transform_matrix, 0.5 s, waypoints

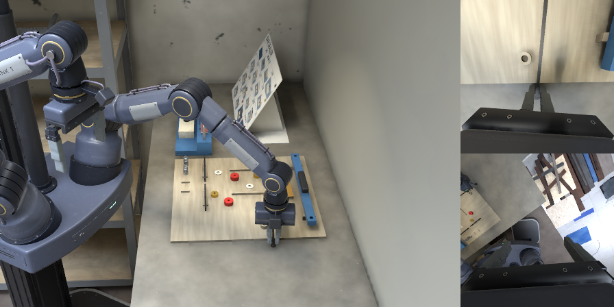R 381 -231 520, 0 0 -100, 0 -100 0, 110. L 631 210 20, 0 0 -100, 92 40 0, 11. Base. Camera 1055 -918 1138, -37 74 -56, 89 45 0
right matrix: 1.000 0.001 -0.002 0.381 0.001 -1.000 0.000 -0.231 -0.002 0.000 -1.000 0.520; gripper: 0.110
left matrix: -0.401 0.916 0.000 0.631 0.916 0.401 -0.002 0.210 -0.002 -0.001 -1.000 0.020; gripper: 0.011
base: 0.000 0.000 0.000

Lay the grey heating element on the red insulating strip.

right matrix: 1.000 0.000 -0.001 0.381 0.000 -1.000 0.000 -0.231 -0.001 0.000 -1.000 0.520
left matrix: -0.403 0.915 0.003 0.633 0.915 0.403 -0.002 0.208 -0.003 0.002 -1.000 0.018
